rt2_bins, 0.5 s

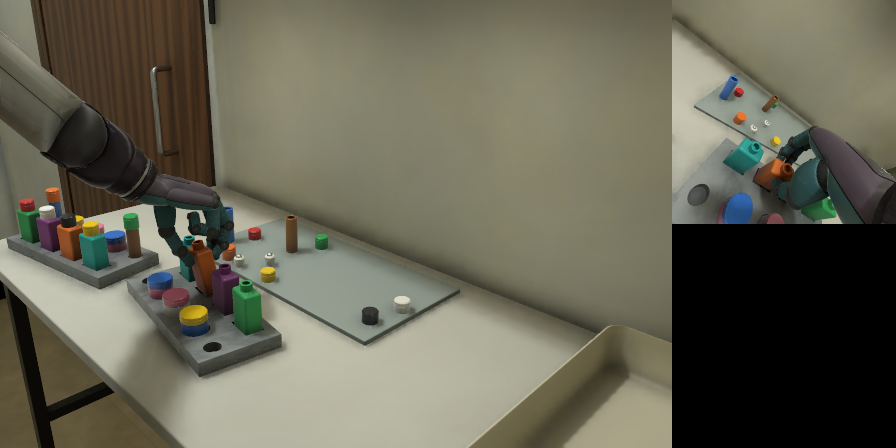R 490 80 79, 13 -11 -99, 96 -23 15, 19, tips 15 30 124, 23 63 126, 7 64 125, -10 43 56, -22 42 51. Base. Camera 32 -572 430, 70 61 -37, 66 -75 1

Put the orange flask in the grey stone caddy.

0 132 123 120 150 149 129 244 128 128 128 128 128 128 128 128 128 128 128 128 128 128 128 128 128 128
